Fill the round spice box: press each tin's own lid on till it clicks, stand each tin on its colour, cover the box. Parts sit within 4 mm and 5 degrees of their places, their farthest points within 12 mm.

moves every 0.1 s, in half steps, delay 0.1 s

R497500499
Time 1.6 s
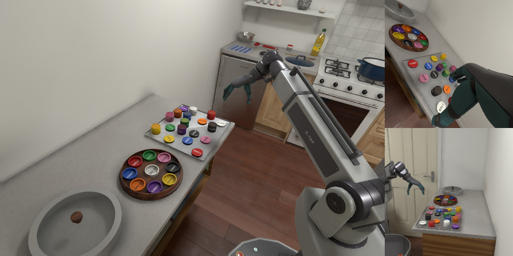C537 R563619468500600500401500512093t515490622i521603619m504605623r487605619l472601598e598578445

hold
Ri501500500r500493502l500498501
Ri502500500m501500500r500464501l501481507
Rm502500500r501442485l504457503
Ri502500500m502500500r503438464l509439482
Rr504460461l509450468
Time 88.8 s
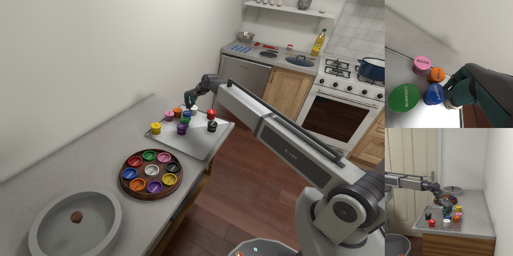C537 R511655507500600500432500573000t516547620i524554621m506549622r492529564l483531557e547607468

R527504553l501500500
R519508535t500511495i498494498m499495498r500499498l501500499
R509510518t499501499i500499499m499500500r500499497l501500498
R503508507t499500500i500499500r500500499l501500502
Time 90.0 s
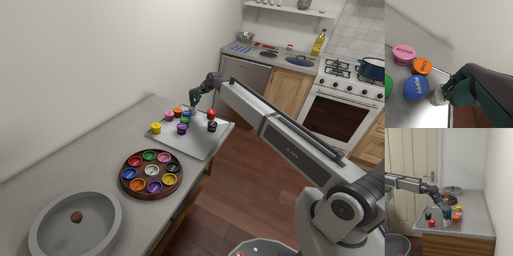C537 R516659516500600500432500573000t516545621i524555621m505550622r492530570l483531562e551610476

R499526498r499500500
R501534497t500504498i499497499m500498499l501501502
R499538498t501510495i498493498m500494498r500500499l501501501
R499538498t501514493i498491497m500492496r500500496l501500498
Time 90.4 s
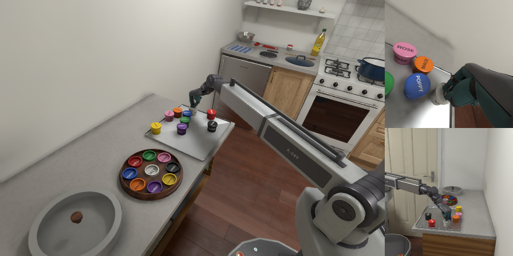C537 R516660515499600502432498573000t516546620i524554621m505551622r492530571l483531563e551612476

R497530499t501515494l501500497
R498516501l501500496
R496500502r500500496
R497488504r500500496l501500498
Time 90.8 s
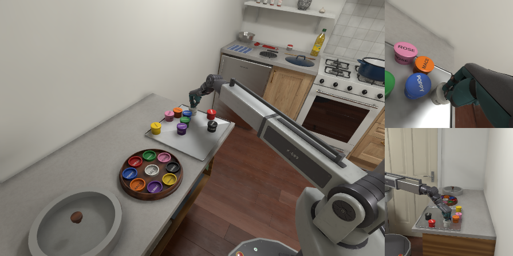C537 R516660515500600501431500573000t516548620i524554621m505548621r492530567l483531559e550612476

R504478500
R517474494r500499497
R540478486
R564486481
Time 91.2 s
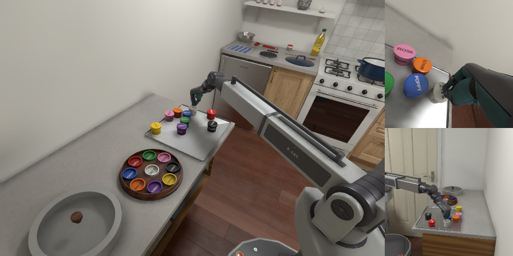C537 R520656515500600501432500573000t516548620i524554621m505548621r492529564l483531557e554608475

R580494478
R586500475
R577504477t500505498i498496499m501498500r500500497l500500498
R559506481t499499500i499500500m500501501r500500498l500500499
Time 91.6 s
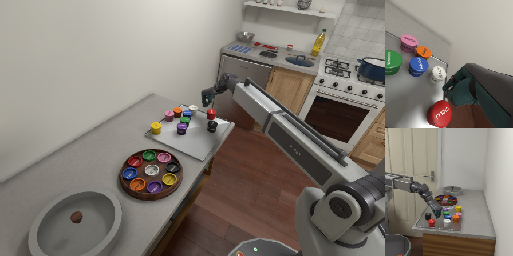C537 R537656510500600501432499573000t516548620i524554621m505548621r492529564l483531556e570608469

R539508488t499499500r499501500l501500503
R519508493r499501504l501500506
R505506497i500498499m500501500r499501505l501500506
Rt499500499l501501505
